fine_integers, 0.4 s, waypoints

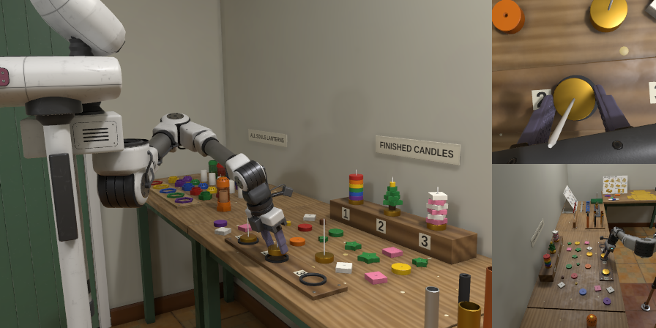R 632 -9 49, 36 11 -93, 27 -96 -1, 50. Base. Camera 161 -1128 483, 32 93 -17, 94 -33 -3
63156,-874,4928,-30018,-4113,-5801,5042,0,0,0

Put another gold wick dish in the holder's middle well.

63002,-879,3455,-30021,-4123,-5794,6442,2,3,1
